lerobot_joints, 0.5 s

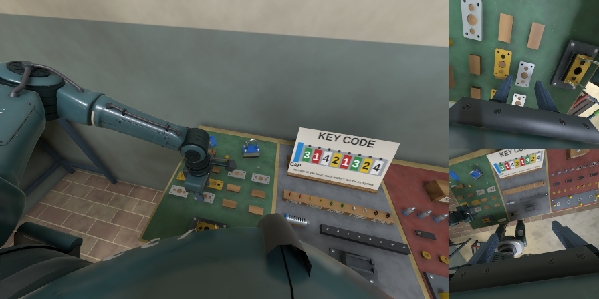R joints 161 46 -121 98 -42 108 -133, 336 -245 1371, 0 0 -100, 0 -100 0, 110. L joints 89 40 -118 117 75 -65 -10, 364 153 905, 0 0 -100, -100 1 0, 46. Torso joints 485. Base. Head 14 48. Camera 106 19 1411, 65 16 -74, 24 -97 0
{"right_j1.pos": 160.7, "right_j2.pos": 46.1, "right_j3.pos": -120.9, "right_j4.pos": 98.3, "right_j5.pos": -41.9, "right_j6.pos": 108.3, "right_j7.pos": -133.1, "right_grip.pos": 100, "left_j1.pos": 88.9, "left_j2.pos": 40.1, "left_j3.pos": -118.2, "left_j4.pos": 116.7, "left_j5.pos": 75.0, "left_j6.pos": -64.9, "left_j7.pos": -10.3, "left_grip.pos": 42, "t1.pos": 484.7, "forward.pos": 0.0, "left.pos": 0.0, "turn_left.pos": 0.0, "pan.pos": 14.1, "tilt.pos": 48.0}

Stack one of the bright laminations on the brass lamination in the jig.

{"right_j1.pos": 160.7, "right_j2.pos": 46.1, "right_j3.pos": -120.9, "right_j4.pos": 98.4, "right_j5.pos": -41.9, "right_j6.pos": 108.2, "right_j7.pos": -133.1, "right_grip.pos": 100, "left_j1.pos": 85.5, "left_j2.pos": 38.4, "left_j3.pos": -120.1, "left_j4.pos": 113.7, "left_j5.pos": 71.6, "left_j6.pos": -61.8, "left_j7.pos": -9.5, "left_grip.pos": 42, "t1.pos": 484.8, "forward.pos": -0.1, "left.pos": 0.0, "turn_left.pos": 0.0, "pan.pos": 14.0, "tilt.pos": 47.9}
